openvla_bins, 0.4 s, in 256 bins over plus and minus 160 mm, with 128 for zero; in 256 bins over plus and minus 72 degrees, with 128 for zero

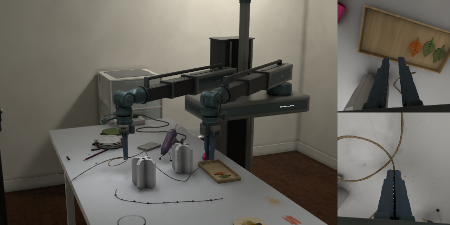R -176 179 1883, 2 98 21, 2 -21 98, 1. L 167 179 1874, 1 97 25, 64 19 -75, 16. Camera 1446, -1 -97 -25

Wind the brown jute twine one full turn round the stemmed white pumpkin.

128 128 128 128 128 128 0 131 139 83 129 182 143 52
